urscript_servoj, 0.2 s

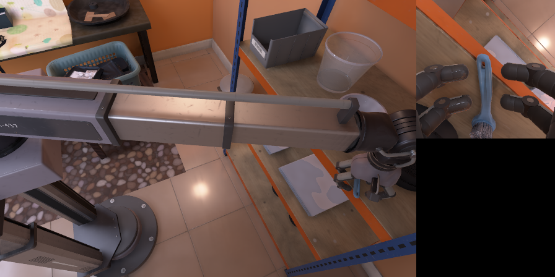R joints 28 198 198 0 -80 -161, 862 -424 10, 15 -7 -99, -68 72 -16, 30, tips 18 -23 131, 18 23 131, -18 23 130, -18 -23 131. Torso joints 870. Camera 398 -491 601, 21 51 -83, 92 -38 0
servoj([0.4823, 0.198, 0.198, 0.0036, -1.4043, -2.8133])
rq_move(194)
set_thumb([0.018, -0.023, 0.131])
set_index([0.018, 0.023, 0.131])
set_middle([-0.018, 0.023, 0.130])
set_ring([-0.018, -0.023, 0.131])
set_torso([0.870])

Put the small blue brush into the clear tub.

servoj([0.4815, 0.212, 0.212, 0.0012, -1.5231, -2.8117])
